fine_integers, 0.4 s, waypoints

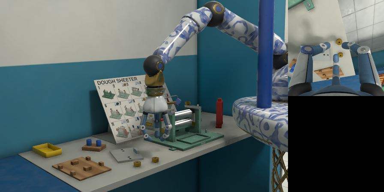R -19 541 90, 0 -1 -100, -95 30 -1, 36, tips 0 -26 147, 22 13 146, -23 13 147. Base. Camera -1122 774 407, 97 -17 -15, -18 -98 -3
-1949,54125,8957,18578,-25310,172,3574,0,-2564,14654,2219,1319,14633,-2266,1309,14660,0,0,0

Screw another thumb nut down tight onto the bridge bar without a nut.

-3579,55231,4557,19779,-24479,43,3568,0,-2571,14652,2188,1283,14626,-2197,1261,14661,32,-60,0
